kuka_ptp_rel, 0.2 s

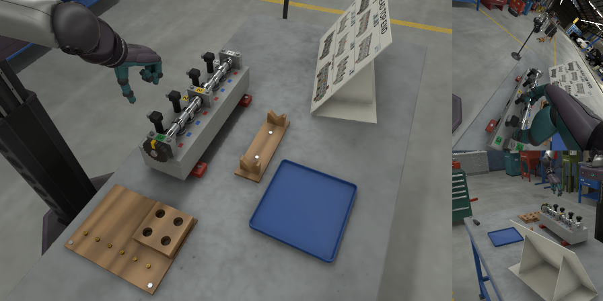R joints 54 66 65 109 -32 39 -70, 452 71 1101, -1 0 -100, 3 100 0, 59, tips 15 10 124, 24 84 125, 6 84 125, -10 40 64, -21 39 59. Torso joints 925. Base. Camera 909 -358 1568, -33 56 -76, 89 45 -5

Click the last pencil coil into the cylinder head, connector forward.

PTP_REL {A1 1.99, A2 -1.23, A3 2.52, A4 0.91, A5 0.40, A6 1.75, A7 0.86}
GRIP(60.0)
SET_ring({ring_x 0.1, ring_y -0.1, ring_z 1.5})
